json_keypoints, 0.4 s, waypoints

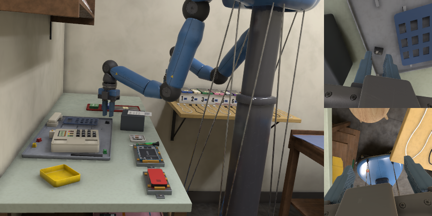R 568 -66 136, 0 0 -100, 0 -100 0, 94. L 406 432 54, -1 0 -100, 80 60 -1, 24. Base. Camera -1040 1138 441, 80 -57 -21, -56 -82 8
{"right": {"points": [568.0, -65.8, 255.5, 567.9, -8.8, 135.5, 567.9, -122.8, 135.6]}, "left": {"points": [407.5, 432.1, 174.4, 424.1, 445.5, 54.3, 388.7, 419.0, 54.6]}, "base": [0.0, 0.0, 0.000]}

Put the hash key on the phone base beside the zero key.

{"right": {"points": [567.3, -65.6, 255.9, 567.3, -8.6, 135.9, 567.3, -122.6, 135.9]}, "left": {"points": [408.3, 432.1, 145.0, 425.8, 445.3, 25.0, 390.6, 418.4, 25.1]}, "base": [0.0, 0.1, 0.000]}
